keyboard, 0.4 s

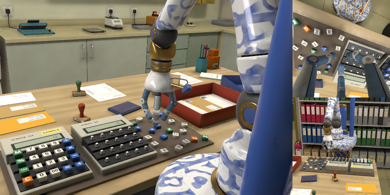R 52 368 790, -1 100 -1, -91 -1 -40, 31, tips 0 -23 146, 21 11 147, -21 12 147. Base. Camera 487, 2 36 93, 100 -6 0

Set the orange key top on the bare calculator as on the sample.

> d93 f46 w42 q14
